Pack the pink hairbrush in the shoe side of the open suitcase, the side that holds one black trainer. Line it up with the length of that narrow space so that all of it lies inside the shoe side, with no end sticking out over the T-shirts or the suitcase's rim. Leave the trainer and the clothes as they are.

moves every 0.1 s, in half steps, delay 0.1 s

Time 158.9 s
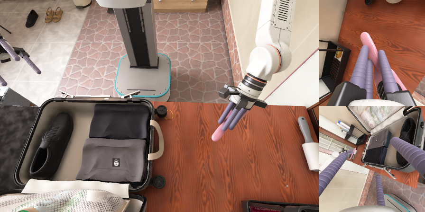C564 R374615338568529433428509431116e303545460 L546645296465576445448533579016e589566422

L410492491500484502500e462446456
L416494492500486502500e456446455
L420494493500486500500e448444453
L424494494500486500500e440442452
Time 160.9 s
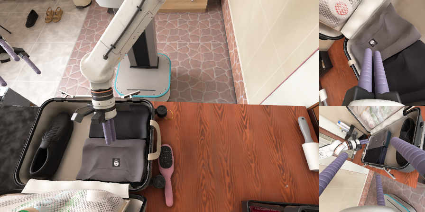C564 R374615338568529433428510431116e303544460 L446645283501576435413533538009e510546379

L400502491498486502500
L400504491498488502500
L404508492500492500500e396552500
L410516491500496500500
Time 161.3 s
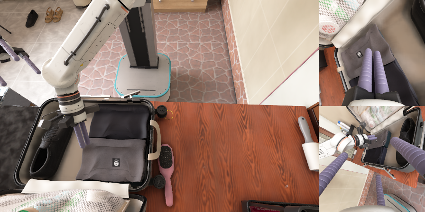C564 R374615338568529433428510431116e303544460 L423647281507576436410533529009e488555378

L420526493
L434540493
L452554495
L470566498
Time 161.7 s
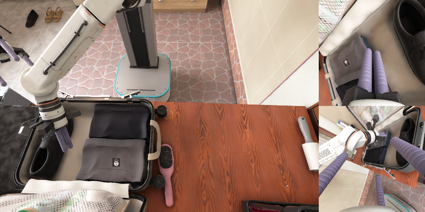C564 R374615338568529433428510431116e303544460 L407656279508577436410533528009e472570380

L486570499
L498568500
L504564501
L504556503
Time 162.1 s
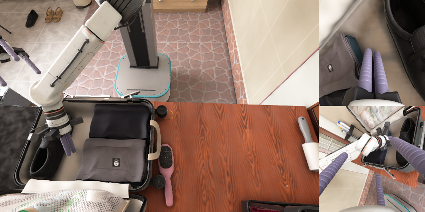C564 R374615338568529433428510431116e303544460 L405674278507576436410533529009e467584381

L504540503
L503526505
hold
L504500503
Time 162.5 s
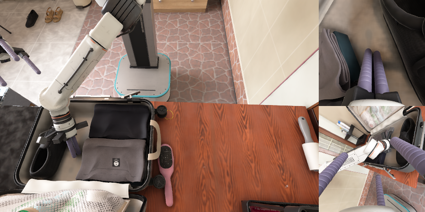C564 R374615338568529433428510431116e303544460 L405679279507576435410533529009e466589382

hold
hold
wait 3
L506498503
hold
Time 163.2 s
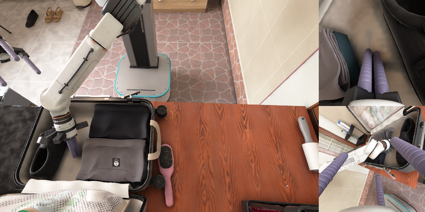C564 R374615338568529433428510431116e303544460 L405679278507576435410533529009e466590382

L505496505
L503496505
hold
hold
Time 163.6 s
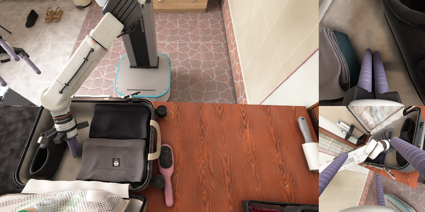C564 R374615338568529433428510431116e303544460 L406679279507576435410533529009e467589382

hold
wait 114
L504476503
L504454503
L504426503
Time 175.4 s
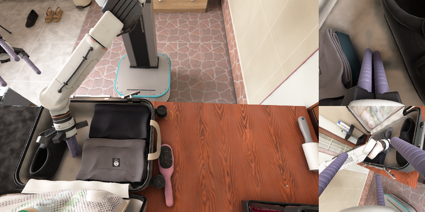C564 R374615338568529433428510431116e303544460 L406674278507576435410533529009e468585381

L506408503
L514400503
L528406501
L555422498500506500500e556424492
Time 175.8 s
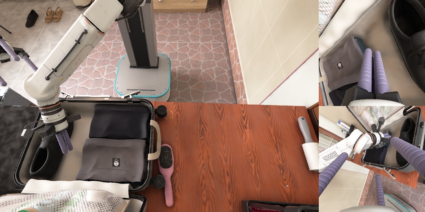C564 R374615338568529433428510431116e303545460 L408654279507576435410533529009e474568379

L578440497500516500500
L593458495500522500500
L597472494500526502500
L597484494500526502500
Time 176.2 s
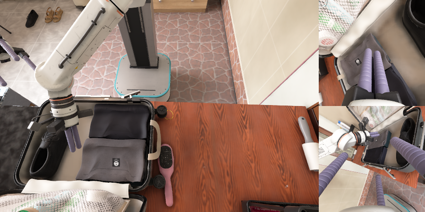C564 R374615338568529433428510431116e303545460 L427644277497575434415533542009e497553377

L596488496500526500500
L598494496500528500500
L600498497500528502500
L600502497500528502500
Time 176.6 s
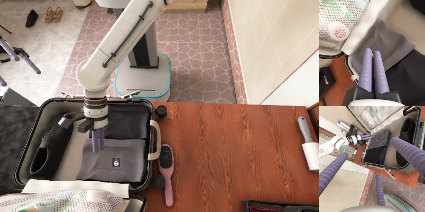C564 R374615338568529433428510431116e303545460 L451643276481575436427533560009e522550379

L598502496498526500500
L588506499498524500500
L577508501500522500500e562518516
L571508499500520502500e556524515
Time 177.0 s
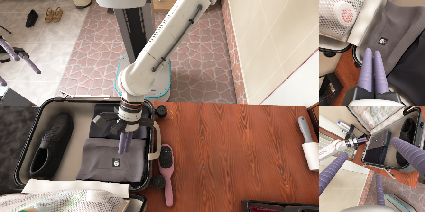C564 R374615338568529433428510431116e303545460 L468644275471574440438534571009e541553383

L567506499500520502500
L565508498500518500500e568560517
L565510498498518500500e568574519
L567514501498520500500e563582522
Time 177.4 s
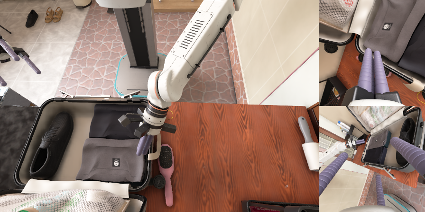C564 R374615338568529433428510431116e303544460 L484647274461574445450534580009e556564388

L569514501500520500500e553582522
L573514500500520502500e543574522
L575518500498520502500
L569520501498518500500
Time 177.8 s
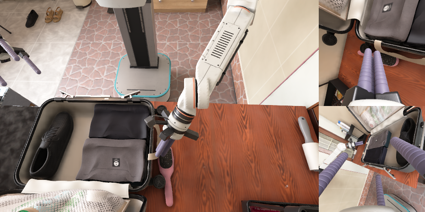C564 R374615338568529433428509431116e303544460 L498650274454573450461534586009e567579393

L551514500
L529506499498504500500
L510502502
hold
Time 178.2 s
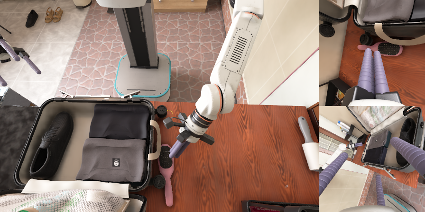C564 R374615338568529433428510431116e303544460 L506653274451573452465534587009e569583395

hold
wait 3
L498498500
hold
L498498502
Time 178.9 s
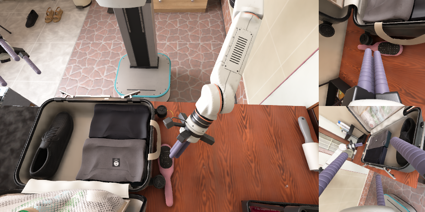C564 R374615338568529433428510431116e303544460 L505653273451573452465534587009e568583395

hold
hold
hold
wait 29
L494514501
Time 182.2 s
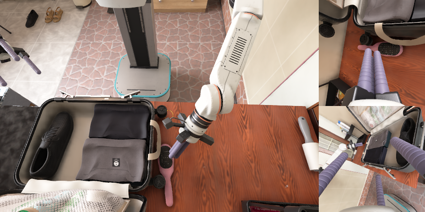C564 R374615338568529433428510431116e303544460 L505653273451573452465534587009e568583395

L486536497
L480556496
L478568496500500500500
L480564496
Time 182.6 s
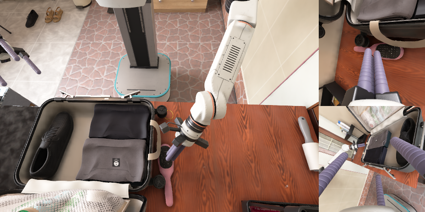C564 R374615338568529433428510431116e303544460 L501664272451573452465534587009e564588391

L486550497500500500500
L492534500
L498522502
L505510505
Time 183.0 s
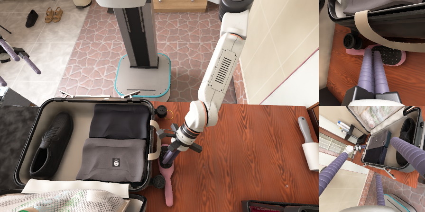C564 R374615338568529433428510431116e303544460 L499673271451573452465534587009e561593390

L517504507
L530504512
L542504514
L550504518
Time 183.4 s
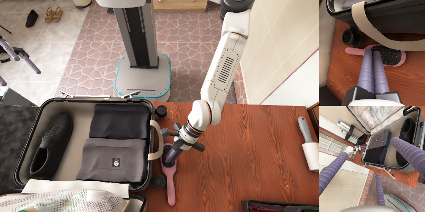C564 R374615338568529433428510431116e303545460 L504673273451573452465534587009e564594392

L551504520
L553504520
L553504518
L552504518
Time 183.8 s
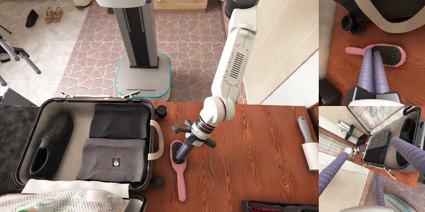C564 R374615338568529433428509431116e303545460 L515673276451573452465534587009e570594397

L551504520
L549504520
L546504517
L536504515
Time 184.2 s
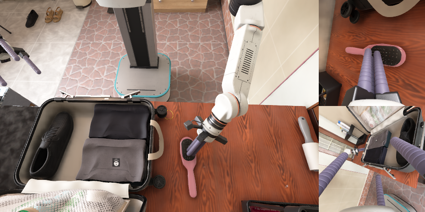C564 R374615338568529433428509431116e303545460 L525673280451573452465534587009e575594402

L522500510
L512484502500498498500
L505464495500494498508
L503458486502482498500
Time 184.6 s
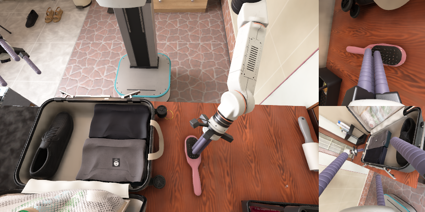C564 R374615338568529433428510431116e303545460 L528670280453573451463534587009e576592403

L501466482502470500510e494458487
L501476482500468500507e491450484
Re501502496 L503484484500468500508e483444481
L503490486500468498500e476440477
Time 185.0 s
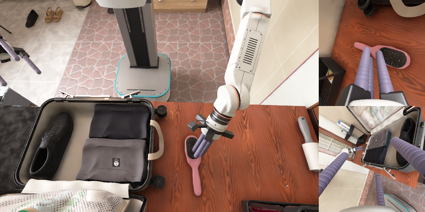C564 R374615338568529433428510431116e303545460 L529665275467574441442533574016e575581401

L503492486500470498500e470446474
L503492486502472500520e461444470
L502494488502474500500e451440466
L504494489500474498500
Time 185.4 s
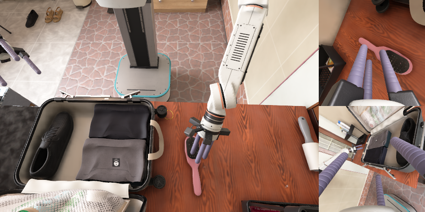C564 R374615338568529433428509431116e303545460 L529664272478574437430533563037e568568395

L504496489500476498511
L502496488500476500500e433454465
L504498491502476500500e424454463
L504496491502476500508e431468468
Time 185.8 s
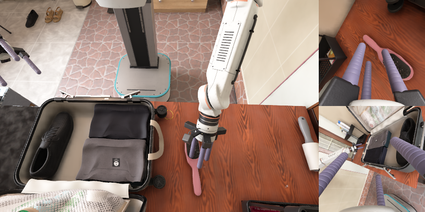C564 R374615338568529433428509431116e303545460 L530663269490575434420533550048e554556388

L503496486500474500500e442486473
L503498484500472498503
L501500482500476498500
L499502482500484500500
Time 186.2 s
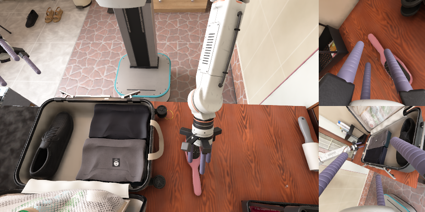C564 R374615338568529433428510431116e303545460 L530663265504575434412533533059e543554383

L500500488500490500500
L503498496500496500500
hold
hold
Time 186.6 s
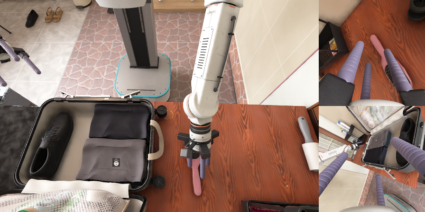C564 R374615338568529433428510431116e303545460 L531663263505575434411533531059e541555382

L499500504
hold
L500502500
L497512493500502500500
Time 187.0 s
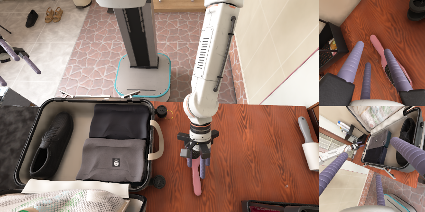C564 R374615338568529433428510431116e303545460 L530664263505575434411533531059e541556382

L497526485
L496544479500504500500
L494556478500506502500
L497556485
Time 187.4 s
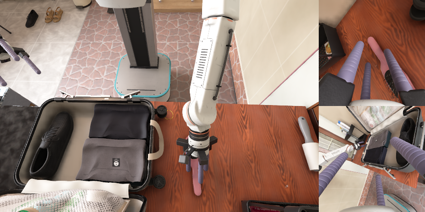C564 R374615338568529433428510431116e303545460 L529673258503576435412533534059e540567379

L499546494
L500530500
L499518504498500500483
L500512508
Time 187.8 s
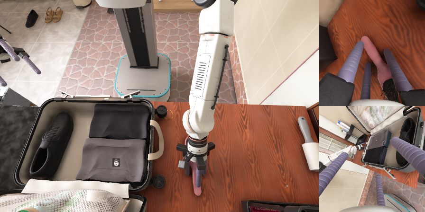C564 R374615338568529433428510431116e303545460 L529681257503575434412533534059e538574377

L500512512
hold
hold
hold
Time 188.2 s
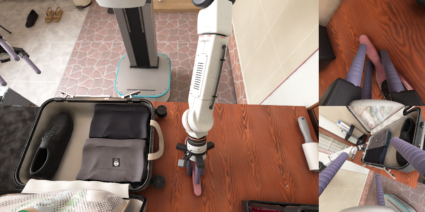C564 R374615338568529433428510431116e303545460 L529682258503575434412533534042e538574377

L501508506502500500490
L501508506502500500490
L501504504500500500490
L501504504500500500490
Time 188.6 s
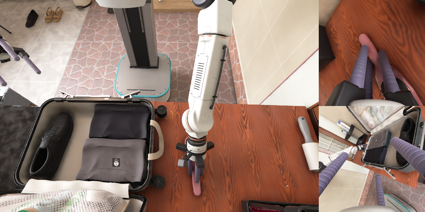C564 R374615338568529433428510431116e303545460 L529682258502575434412533534030e538574377

L501504504500500500490
L501502504500500500490
L501502504500500500490
hold
hold
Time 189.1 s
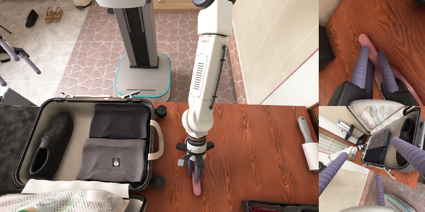C564 R374615338568529433428510431116e303545460 L529682258502575434412533534030e538574377

L501484504
L501462504
L497428504
L495404505e510440514
